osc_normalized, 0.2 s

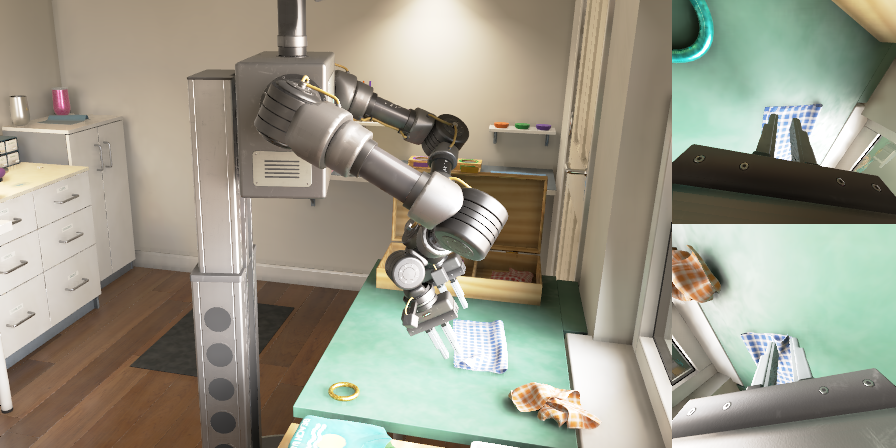R 400 -177 44, 50 -3 -86, -85 15 -50, 18. L 448 54 44, 48 -14 -86, 85 -15 50, 18. Base. Camera 209 -1473 742, -4 95 -31, 100 4 1

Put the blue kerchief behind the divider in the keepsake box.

[-0.017, 0.003, 0.026, 0.000, 0.000, 0.000, 0.68, -0.017, 0.005, 0.027, 0.000, 0.000, 0.000, 0.68, 0.000, 0.000, 0.000]
